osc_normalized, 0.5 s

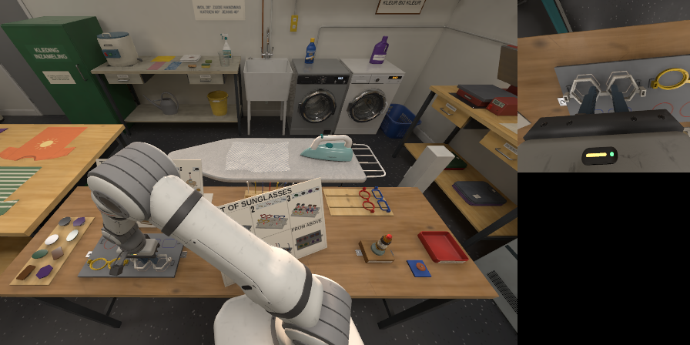R 389 444 895, 0 0 -100, 25 97 0, 27. Base. Head -14 44. Camera 3 131 1636, 69 -17 -70, -24 -97 0

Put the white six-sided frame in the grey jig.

[-0.007, -0.005, -0.002, -0.005, 0.003, 0.004, 0.98, 0.000, 0.000, 0.000, 0.000, 0.000]
